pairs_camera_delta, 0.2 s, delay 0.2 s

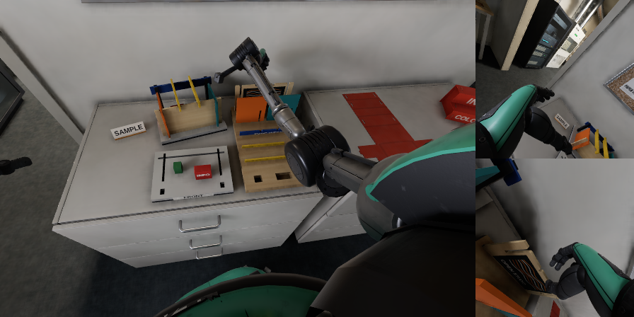R 88 -286 754, 53 34 78, -20 -84 50, 28, tips 15 26 124, 23 69 125, 6 68 125, -10 40 66, -22 39 59. L -395 -6 343, 33 -53 78, 94 23 -24, 96, tips 15 12 123, 21 -106 124, 4 -106 125, -13 -107 122, -28 -104 102. Base. Head -26 50. Camera 1318, 4 -58 -81

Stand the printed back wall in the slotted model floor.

R: position x=+12 y=+17 z=+24 rotation rx=+0.1 ry=+0.0 rz=+0.0 grip=-12 thumb thumb_x=+0 thumb_y=+6 thumb_z=+0 index index_x=+0 index_y=-4 index_z=+0 middle middle_x=+0 middle_y=-8 middle_z=+0 ring ring_x=-1 ring_y=+0 ring_z=+0 little little_x=+0 little_y=+0 little_z=+0 | L: position x=+0 y=+0 z=+0 | base forward=+0 left=+0 turn_left=+0.0
